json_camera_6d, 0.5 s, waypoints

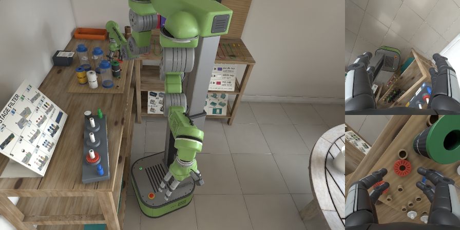R -434 -423 1696, -7 74 67, -67 46 -58, 64, tips 18 -40 146, 18 40 146, -18 40 146, -18 -40 146. L 29 256 819, -8 73 68, -81 35 -47, 126, tips 18 74 147, 18 -74 147, -18 -74 147, -18 74 147. Base. Camera 965, 8 -73 -68
{"right": {"position": [-0.434, -0.423, 1.696], "rotation": [0.743, 0.486, -0.460, -0.666, 0.464, -0.585], "gripper": 0.064, "thumb": [0.018, -0.040, 0.146], "index": [0.018, 0.040, 0.146], "middle": [-0.018, 0.040, 0.146], "ring": [-0.018, -0.040, 0.146]}, "left": {"position": [0.029, 0.256, 0.819], "rotation": [0.578, 0.591, -0.564, -0.813, 0.350, -0.466], "gripper": 0.126, "thumb": [0.018, 0.074, 0.147], "index": [0.018, -0.074, 0.147], "middle": [-0.018, -0.074, 0.147], "ring": [-0.018, 0.074, 0.147]}, "base": [0.000, 0.000, 0.000]}

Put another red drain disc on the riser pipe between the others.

{"right": {"position": [-0.437, -0.384, 1.729], "rotation": [0.746, 0.494, -0.447, -0.662, 0.476, -0.579], "gripper": 0.065, "thumb": [0.018, -0.040, 0.146], "index": [0.018, 0.040, 0.146], "middle": [-0.018, 0.040, 0.146], "ring": [-0.018, -0.040, 0.146]}, "left": {"position": [0.029, 0.256, 0.819], "rotation": [0.578, 0.590, -0.564, -0.813, 0.351, -0.465], "gripper": 0.126, "thumb": [0.018, 0.074, 0.147], "index": [0.018, -0.074, 0.147], "middle": [-0.018, -0.074, 0.147], "ring": [-0.018, 0.074, 0.147]}, "base": [0.000, 0.000, 0.000]}
